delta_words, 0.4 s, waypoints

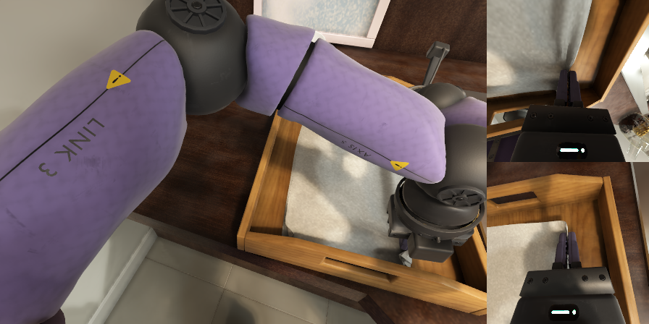R 320 316 433, 23 59 77, 96 0 -29, 2. L 225 317 136, 30 95 5, 92 -27 -28, 2. Camera 350, 0 75 66, 100 0 0

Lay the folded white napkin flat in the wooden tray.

R right 4 down 4 near 2 tipaway 0 close 2 L right 3 down 4 tipaway 0 close 2
